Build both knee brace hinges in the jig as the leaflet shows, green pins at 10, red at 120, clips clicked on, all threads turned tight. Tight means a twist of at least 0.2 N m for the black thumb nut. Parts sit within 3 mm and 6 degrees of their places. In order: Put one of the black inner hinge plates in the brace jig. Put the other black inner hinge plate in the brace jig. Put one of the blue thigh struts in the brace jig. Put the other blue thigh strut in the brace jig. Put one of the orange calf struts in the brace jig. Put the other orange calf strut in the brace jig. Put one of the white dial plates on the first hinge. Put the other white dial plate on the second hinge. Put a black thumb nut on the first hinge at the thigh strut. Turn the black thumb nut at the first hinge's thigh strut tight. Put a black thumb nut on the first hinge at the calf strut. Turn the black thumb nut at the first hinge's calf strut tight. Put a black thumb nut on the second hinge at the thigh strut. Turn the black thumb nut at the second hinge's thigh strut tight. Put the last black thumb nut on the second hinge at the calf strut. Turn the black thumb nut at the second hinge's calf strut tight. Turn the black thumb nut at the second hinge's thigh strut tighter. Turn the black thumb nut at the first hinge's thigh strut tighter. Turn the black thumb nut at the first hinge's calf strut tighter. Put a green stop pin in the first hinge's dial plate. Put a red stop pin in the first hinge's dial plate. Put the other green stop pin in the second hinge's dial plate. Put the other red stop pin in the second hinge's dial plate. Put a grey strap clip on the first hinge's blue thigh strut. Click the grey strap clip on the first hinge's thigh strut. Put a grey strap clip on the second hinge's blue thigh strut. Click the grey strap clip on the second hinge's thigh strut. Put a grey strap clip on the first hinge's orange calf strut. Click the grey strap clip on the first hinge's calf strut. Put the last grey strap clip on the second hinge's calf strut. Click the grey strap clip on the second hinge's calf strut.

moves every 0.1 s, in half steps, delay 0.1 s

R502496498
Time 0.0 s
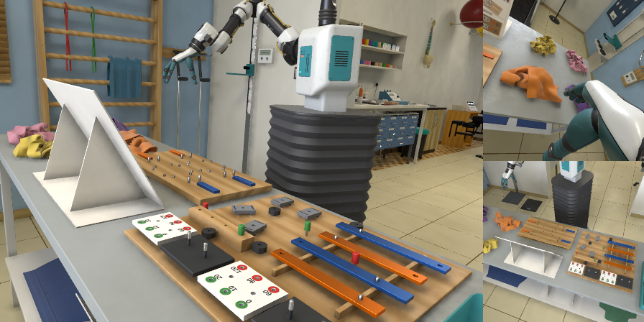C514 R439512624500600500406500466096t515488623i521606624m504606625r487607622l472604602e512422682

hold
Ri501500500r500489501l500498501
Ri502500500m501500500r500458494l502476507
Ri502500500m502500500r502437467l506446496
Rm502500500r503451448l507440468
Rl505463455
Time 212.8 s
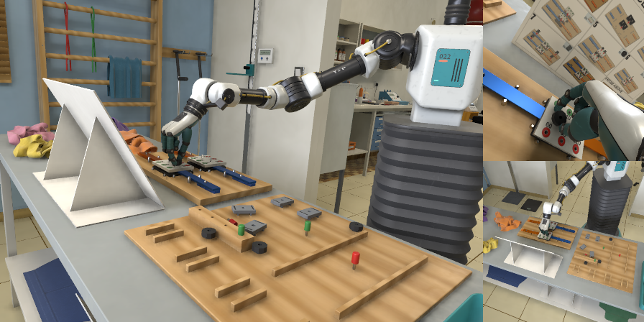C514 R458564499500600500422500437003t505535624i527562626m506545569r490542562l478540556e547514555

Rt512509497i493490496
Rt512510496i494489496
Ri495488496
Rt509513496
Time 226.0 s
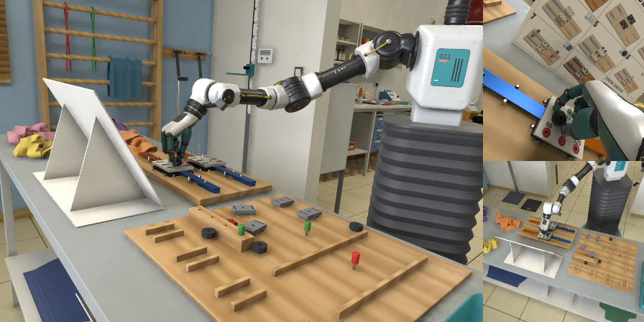C514 R458564499500600500422500437001t501537624i530561625m506545569r490542562l478540556e547514555

Ri494490497
Rt511507498i494490496
Rt511507498i493490496
Rt512508497i493490495
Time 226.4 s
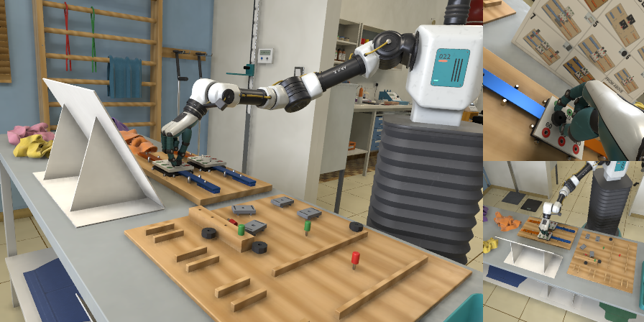C514 R458564499500600500422500437004t504535624i527562626m506545569r490542562l478540556e547514555

Rt512509497i493489496
Rt512510496i494488496
Rt511512496
Rt509513496
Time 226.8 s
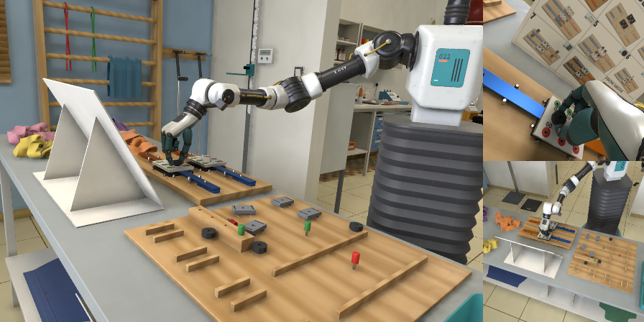C514 R458564499500600500422500437009t513531624i516565626m506545569r490542562l478540556e547514555

Rt504499500i499501500
Rt503495500i499504500
Rt502495500i499504500
Rt497497500i504502500
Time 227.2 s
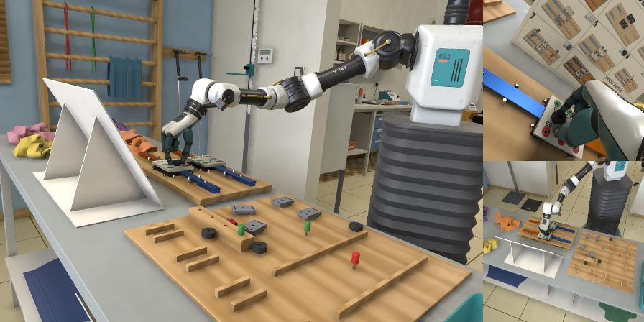C514 R458564499500600500422500437014t516528624i515568626m506545569r490542562l478540556e547514555

Rt489501500i510499500
Rt484505500i514495500
Rt486508500i512493500
Rt494509499i505492499
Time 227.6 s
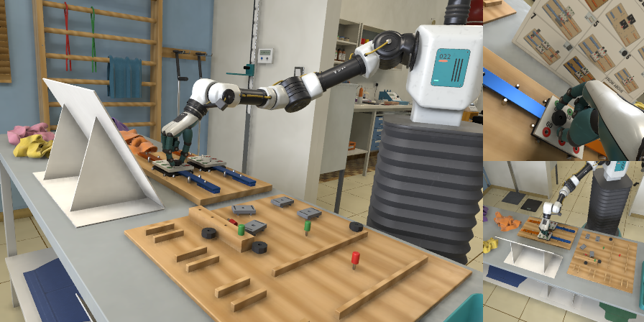C514 R458564499500600500422500437012t503529625i528566626m506545569r490542562l478540556e547514555

Rt504511499i498490498
Rt510512499i494487497
Rt511507500i494489497
Ri494490497
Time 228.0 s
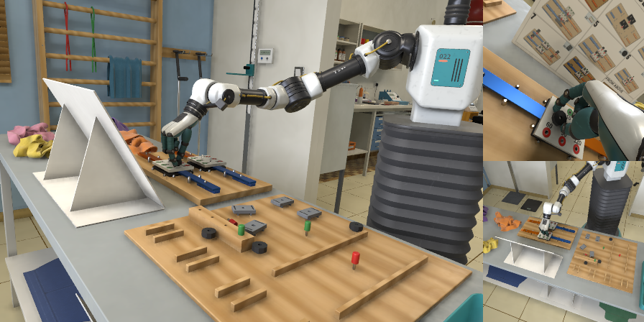C514 R458564499500600500422500437000t502537624i530560626m506545569r490542562l478540556e547514555

Rt510506498i493491496
Rt511507498
Rt511508497i493490496
Rt511509497i493489496
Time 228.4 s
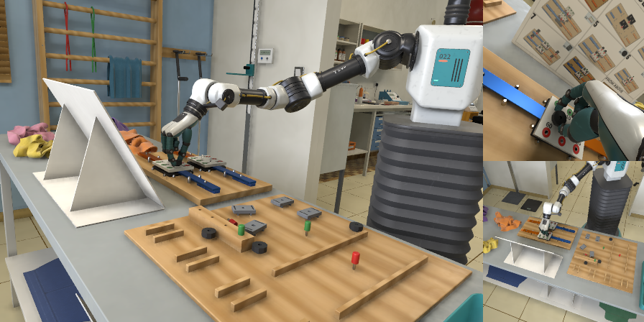C514 R458564499500600500422500437005t506534624i526563626m506545569r490542562l478540556e547514555

Rt511510496i493489496
Rt510512496i495488496
Rt509513496
Rt503500500i498500500
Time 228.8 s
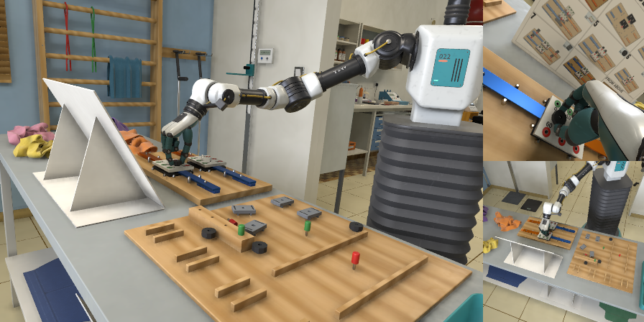C514 R458564499500600500422500437009t514531624i516565626m506545569r490542562l478540556e547514555

Rt502497500i499503500
Rt501495500i499504500
Rt498496499i501503499
Rt491499500i507501500
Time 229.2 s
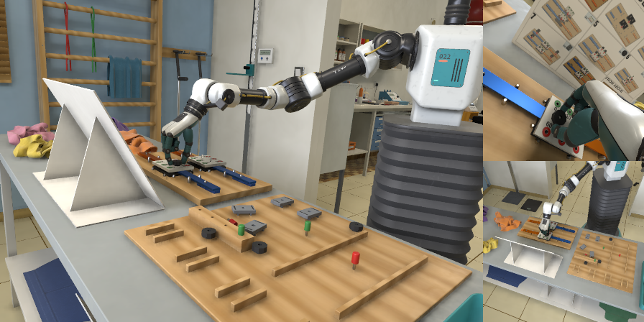C514 R458564499500600500422500437015t517527625i515569626m506545569r490542562l478540556e547514555

Rt485504500i513497500
Rt485508500i515493500
Rt492509499i509492499
Rt501510499i501491499
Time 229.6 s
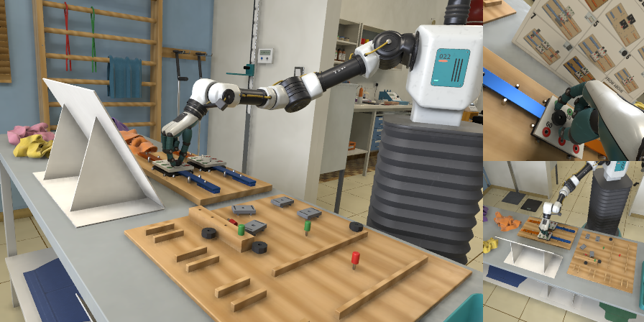C514 R458564499500600500422500437009t500531625i530565625m506545569r490542562l478540556e547514555

Rt508511499i494489498
R504496501t510511499i493488497
Rt510507499i494491497
hold
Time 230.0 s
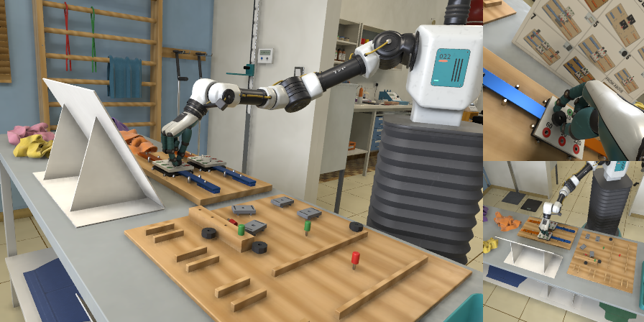C514 R458564499500600500422500437000t502537624i529560625m506545569r490542562l478540556e547514555

Rt511506498i494491496
Rt511507498i493491496
Rt512508497i493490496
Rt512510497i494489496
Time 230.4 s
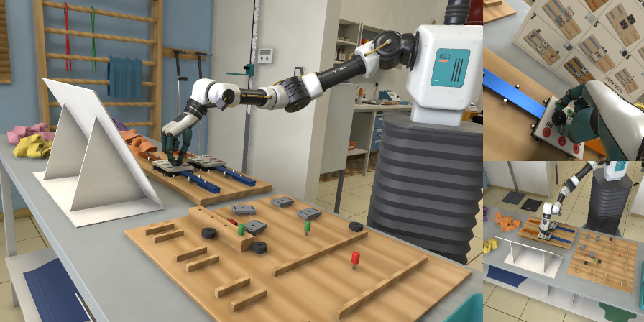C514 R458564499500600500422500437006t506533624i524563626m506545569r490542562l478540556e547514555

Rt512511496i495489496
Ri496488496
Rt509513496
Rt503499500i498501500
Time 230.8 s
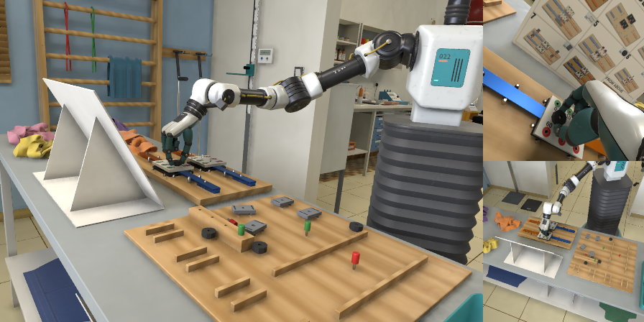C514 R458564499500600500422500437010t515530624i516565625m506545569r490542562l478540556e547514555

Rt502496500i499504500
Rt500496500i500504500
Rt495498500i505502500
Rt487502500i511499500
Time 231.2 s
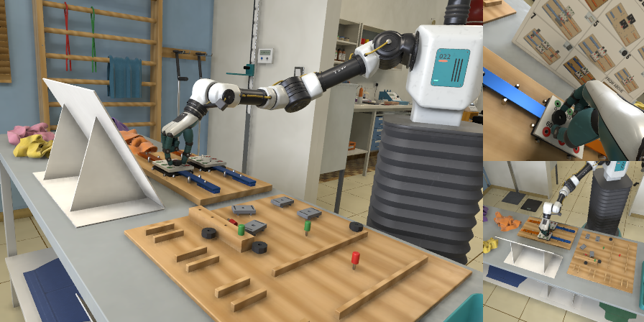C514 R458564499500600500422500437016t515526625i516569625m506545569r490542562l478540556e547514555

Rt484506500i514494500
Rt488508499i511493499
Rt497509499i504492499
Rt505511499i497490498
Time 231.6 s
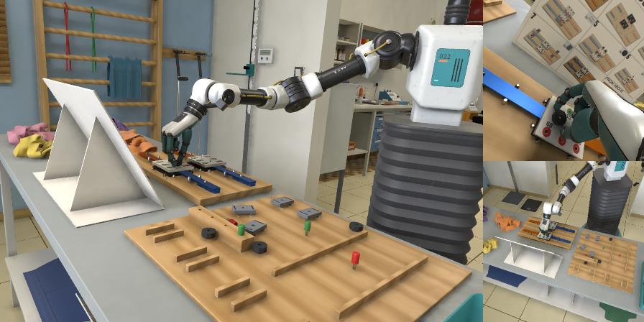C514 R458564499500600500422500437005t500534624i531562625m506545569r490542562l478540556e547514555

Rt509512499i493487497
Rt511507500i494490498
Ri494490497
Rt511507498
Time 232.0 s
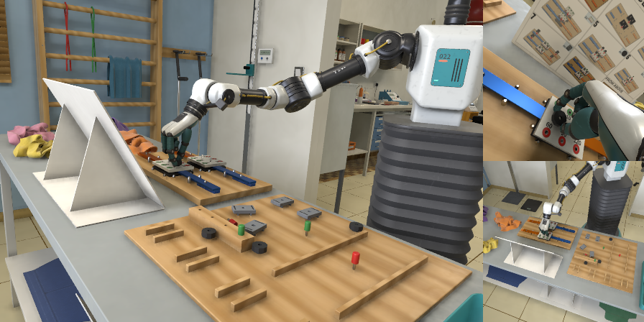C514 R458564499500600500422500437002t503536624i529561626m506545569r490542562l478540556e547514555

Rt511508498i493490496
Rt512508497i493490496
Rt512509497i493489496
Rt512510496i494488496
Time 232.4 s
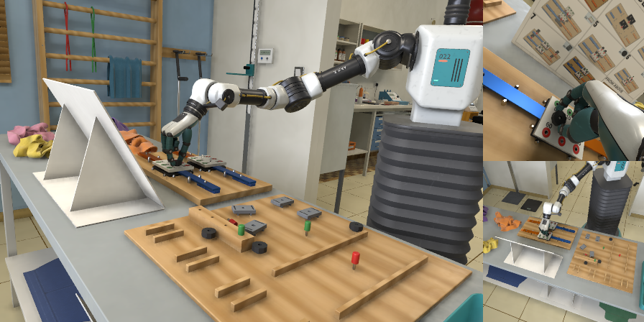C514 R458564499500600500422500437007t507533624i522564626m506545569r490542562l478540556e547514555

Rt511512496
Rt510513496i498487496
Rt504499500i498500500
Rt503496500i499503500
